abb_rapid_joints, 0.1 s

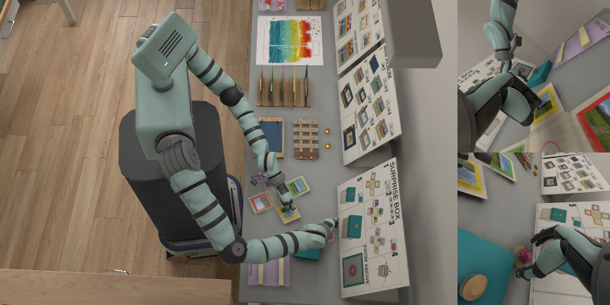R joints 28 60 -43 76 -102 38 116, 507 -388 32, 20 -16 -97, 64 77 0, 59, tips 12 5 104, 20 75 105, 5 78 105. L joints 47 -11 -73 52 17 -18 35, 379 -273 21, 18 -37 -91, -39 82 -41, 0, tips 18 -37 68, 15 -40 104, 5 -37 62. Torso joints 333. Base. Camera 182 -855 1603, 0 48 -88, 99 -11 -6
T_ROB_R: MoveAbsJ [28.0,60.1,-42.9,75.7,-102.4,38.4,116.3], vmax, fine, tool0;
T_ROB_R: g_MoveTo 59.3;
T_ROB_R: Set_thumb [12.5,4.6,104.5];
T_ROB_R: Set_index [20.0,74.8,105.5];
T_ROB_R: Set_middle [5.2,78.2,105.3];
T_ROB_L: MoveAbsJ [47.0,-10.6,-73.0,51.5,17.2,-17.6,34.8], vmax, fine, tool0;
T_ROB_L: g_MoveTo 0.0;
T_ROB_L: Set_thumb [17.5,-36.9,67.6];
T_ROB_L: Set_index [14.9,-39.8,104.2];
T_ROB_L: Set_middle [5.2,-36.8,62.4];
Set_torso [332.5];
Set_base [0.0,0.0,0.0];

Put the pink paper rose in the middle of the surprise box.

T_ROB_R: MoveAbsJ [28.0,58.9,-43.0,74.0,-101.9,37.8,114.9], vmax, fine, tool0;
T_ROB_R: g_MoveTo 47.2;
T_ROB_R: Set_thumb [12.5,10.6,104.5];
T_ROB_R: Set_index [20.0,70.8,105.5];
T_ROB_R: Set_middle [5.2,67.2,105.3];
T_ROB_L: MoveAbsJ [47.5,-11.6,-74.3,48.4,15.1,-15.1,36.8], vmax, fine, tool0;
T_ROB_L: Set_thumb [17.5,-37.0,67.6];
T_ROB_L: Set_middle [5.2,-36.8,62.3];
